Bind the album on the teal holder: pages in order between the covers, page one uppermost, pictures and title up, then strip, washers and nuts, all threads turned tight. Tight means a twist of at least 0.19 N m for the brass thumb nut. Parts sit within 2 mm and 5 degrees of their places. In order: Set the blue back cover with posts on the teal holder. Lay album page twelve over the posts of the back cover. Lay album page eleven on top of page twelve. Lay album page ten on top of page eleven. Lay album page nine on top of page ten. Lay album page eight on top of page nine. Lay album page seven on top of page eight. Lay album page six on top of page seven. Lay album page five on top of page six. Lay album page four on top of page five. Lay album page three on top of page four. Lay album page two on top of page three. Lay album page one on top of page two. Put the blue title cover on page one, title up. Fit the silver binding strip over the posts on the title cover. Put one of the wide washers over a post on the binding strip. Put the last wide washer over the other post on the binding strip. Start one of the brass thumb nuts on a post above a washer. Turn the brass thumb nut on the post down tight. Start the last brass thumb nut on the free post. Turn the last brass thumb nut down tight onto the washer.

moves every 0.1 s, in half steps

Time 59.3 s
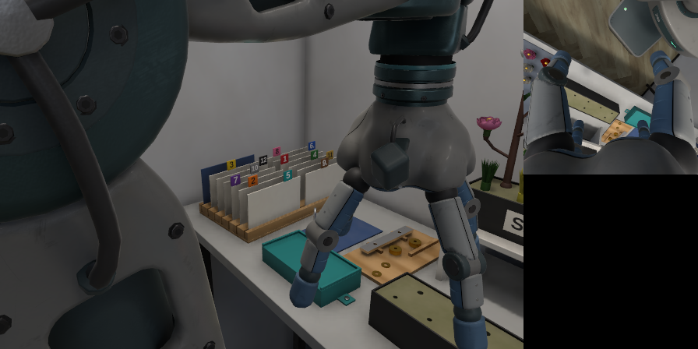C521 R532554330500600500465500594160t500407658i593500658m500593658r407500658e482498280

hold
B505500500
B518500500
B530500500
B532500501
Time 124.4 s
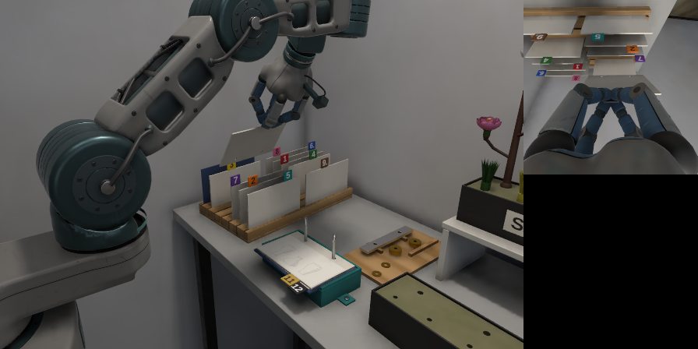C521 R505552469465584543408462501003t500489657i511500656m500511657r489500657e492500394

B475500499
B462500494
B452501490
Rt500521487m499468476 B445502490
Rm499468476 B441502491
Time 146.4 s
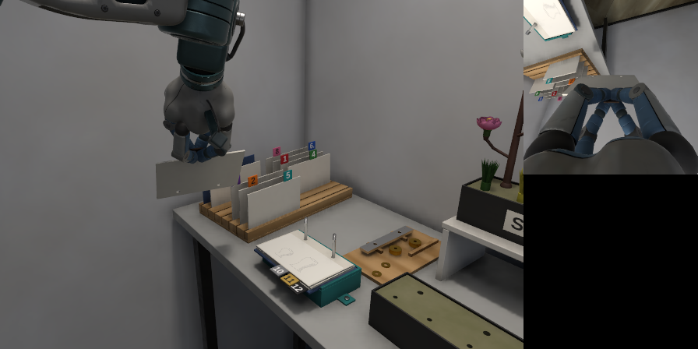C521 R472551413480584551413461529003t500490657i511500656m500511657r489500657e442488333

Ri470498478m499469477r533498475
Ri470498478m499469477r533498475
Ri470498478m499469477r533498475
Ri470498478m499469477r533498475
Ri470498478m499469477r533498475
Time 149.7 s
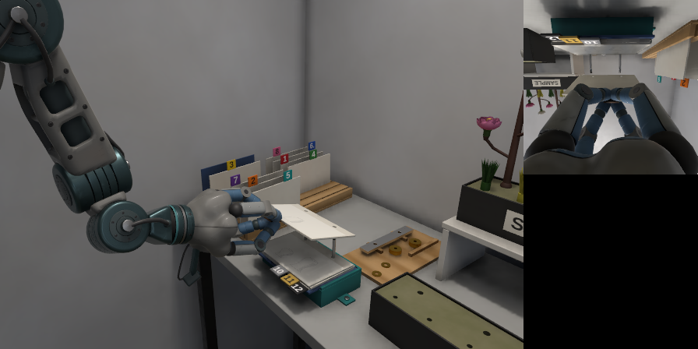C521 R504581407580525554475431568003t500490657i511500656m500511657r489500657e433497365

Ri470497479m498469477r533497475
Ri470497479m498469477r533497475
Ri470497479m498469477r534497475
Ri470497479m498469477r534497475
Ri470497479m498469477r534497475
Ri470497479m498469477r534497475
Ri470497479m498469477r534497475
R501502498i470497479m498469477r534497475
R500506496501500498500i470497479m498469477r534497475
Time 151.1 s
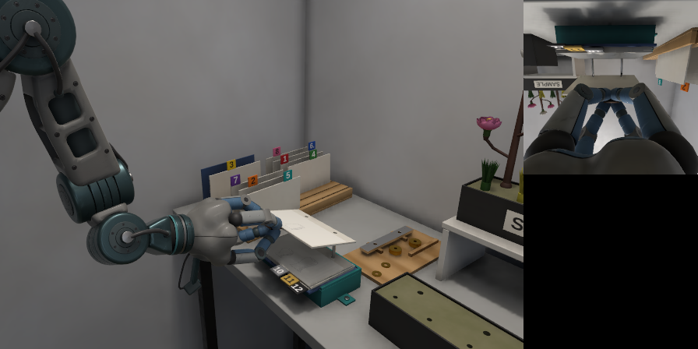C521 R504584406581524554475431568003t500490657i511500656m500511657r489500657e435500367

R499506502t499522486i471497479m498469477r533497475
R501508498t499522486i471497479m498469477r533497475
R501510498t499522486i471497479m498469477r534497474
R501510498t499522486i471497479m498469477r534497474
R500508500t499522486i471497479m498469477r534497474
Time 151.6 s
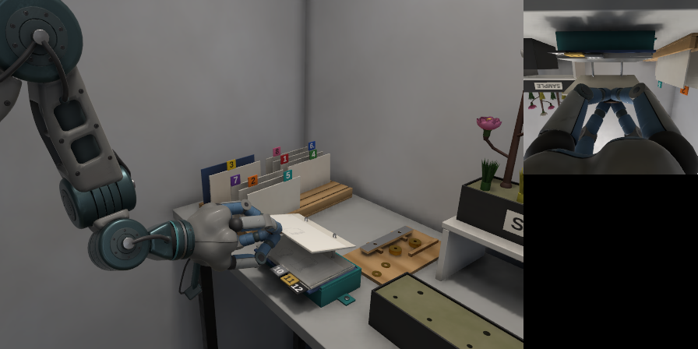C521 R504586405581524554475431568003t500490657i511500656m500511657r489500657e436502368

R499508502t499522486i471497479m498469478r533497475
R499508502t499522486i471497479m498469477r534497474
R500508500t499522486i471497479m498469477r534497474
R501506498t499522486i471497479m498469477r534497474
R501506498t499522486i471497479m498469478r533497475
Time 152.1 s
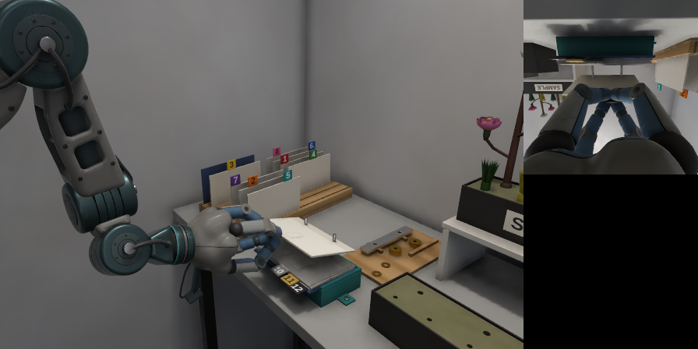C521 R504588406581524554475431568003t500490657i511500656m500511657r489500657e437504370

R500504500t499522486i471497479m498469478r533497475
Rt499522486i471497479m498469477r534497474
Rt499522486i471496479m498469477r534497474
Rt499522486i471496479m498469477r534497474
R500500500t499519488i475497482m498473481r529497479
R500510500t500508496i489499494m499488494r513499493
R500520500t500499500i501500500m500501500r499500500
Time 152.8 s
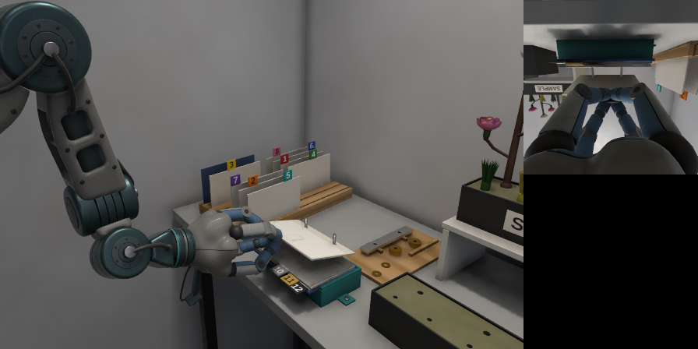C521 R504590406581524554475431568004t500489657i512500656m500512657r488500657e438505370

R499528502t500497500i503500500m500503500r497500500
R499528502t500496500i504500500m500504500r496500500
R502520501t500491500i509500500m500509500r491500500
R500510500t500490500i510500500m500510500r491500500
R491502495t500493500i506500501m500507500r494500500
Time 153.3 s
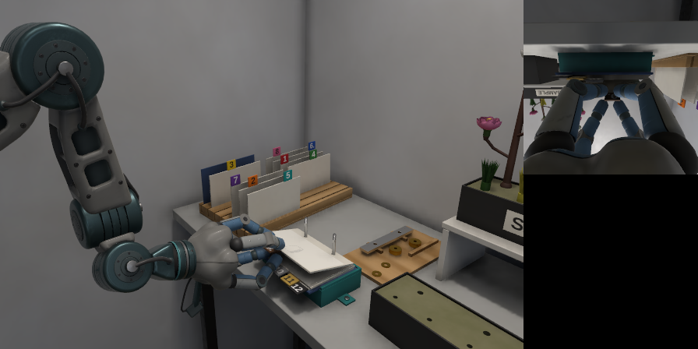C521 R503595406581524554475431568024t500478657i522500657m500521657r479500657e440510372

R482500488t500498500m500502500r498500500
R469498481500498500500t500501500i499500500
R462498477498498499500i499500500
R458492493491490500500
R460486515485480503500
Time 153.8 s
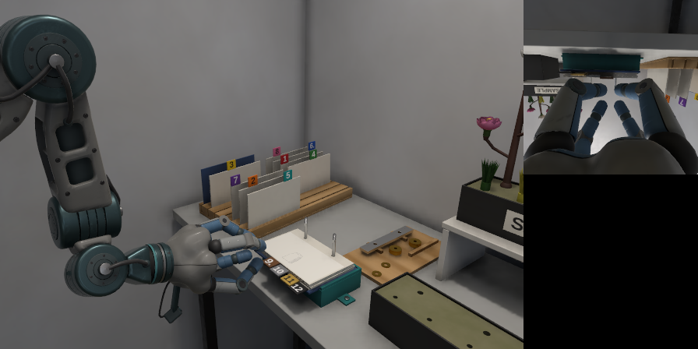C521 R494594403577526557471434569025t500478657i522500657m500522657r478500657e438508373

R463482523480476503500
R463480523478474502500
R461480526480474503500e468444433
R462480525480474503500e472444405
R457482529479474505500e477452404
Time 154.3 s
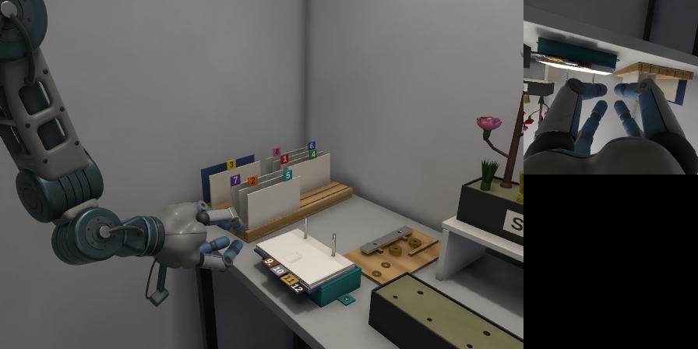C521 R484589410563540567457447573025t500478657i522500657m500522657r478500657e430495360

R453480532479472505500
R445474543472464505500
R429466555465452506500
R418458563459444508500
R416456566457442508500
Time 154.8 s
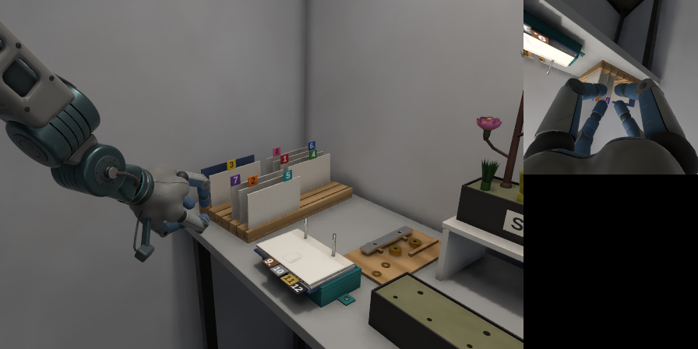C521 R466582422534564569432465565025t500478657i522500657m500522657r478500657e424484339

R417456569455442508500
R417456569456442506500
R418458567458444507500
R418458567457446508500
R417460569457446508500
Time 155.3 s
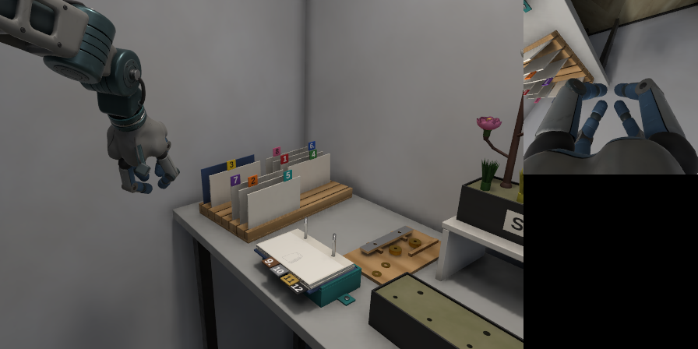C521 R443571439498589546408481534025t500478657i522500657m500522657r478500657e421484345

R417460569458444507500
R429468560463452505500
R448476545471464503500
R470486527483478502500
hold
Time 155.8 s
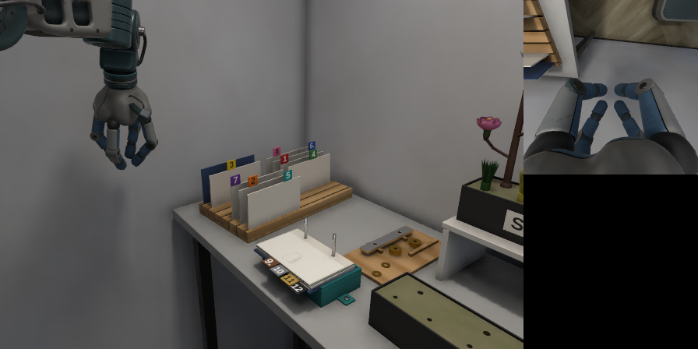C521 R429565450485597519402483507025t500478657i522500657m500522657r478500657e420494370

hold
hold
hold
hold
B501500500
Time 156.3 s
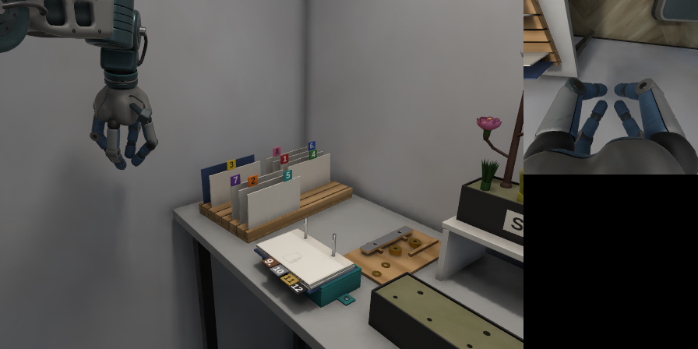C521 R429565450484597519402483507025t500478657i522500657m500522657r478500657e420494371

B506500500
B515500500
B526500500
B535500500
B542500500
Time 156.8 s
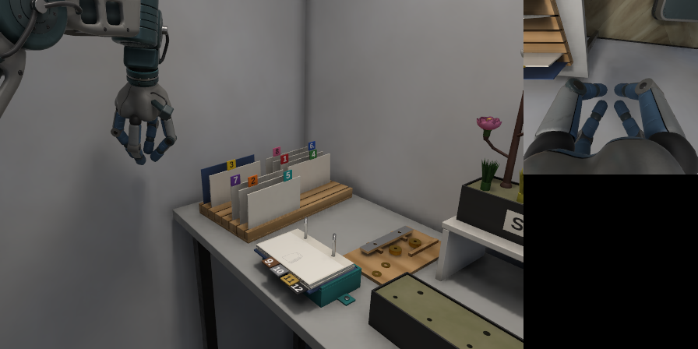C521 R439565457484597519402483507025t500478657i522500657m500522657r478500657e428494377

B549500499
B556500499
B561500499
B564500500
B566500500
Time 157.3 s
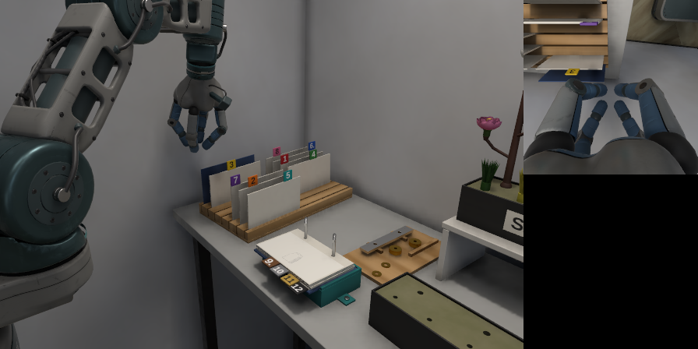C521 R466565477484597519402483507025t500478657i522500657m500522657r478500657e454494396

B567500500
B566500499
B564500499
B561500500
B556500500
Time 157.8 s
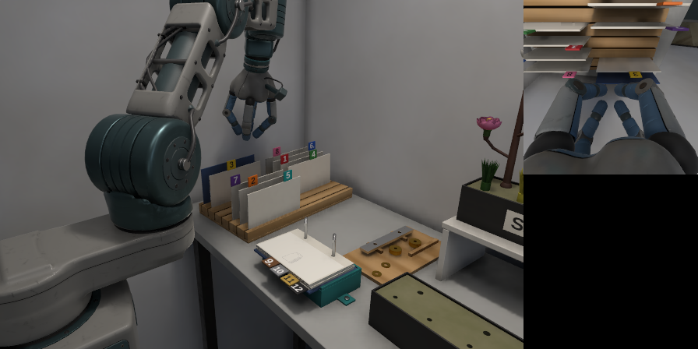C521 R494565499484597519402483507025t500478657i522500657m500522657r478500657e482494418

B550500500
B543500500
B534500500
B525500499
B516500500
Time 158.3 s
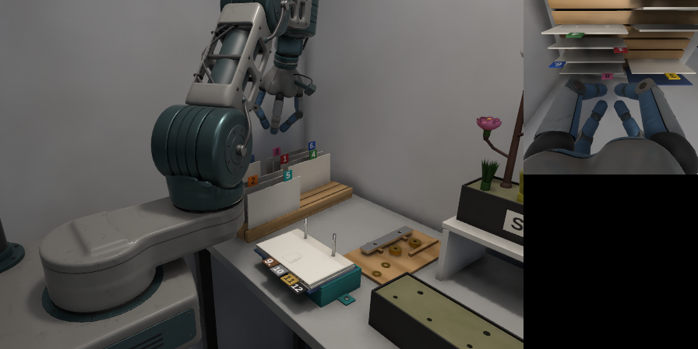C521 R510565511484597519402483507025t500478657i522500657m500522657r478500657e500494431

B507500500
hold
hold
hold
hold
